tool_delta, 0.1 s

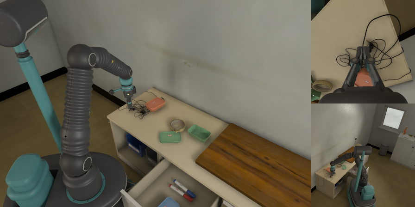R -193 829 1062, 0 100 0, -27 0 96, 1. Camera 1282, -3 61 79, 100 4 0

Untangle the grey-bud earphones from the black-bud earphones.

R496522498500500518499
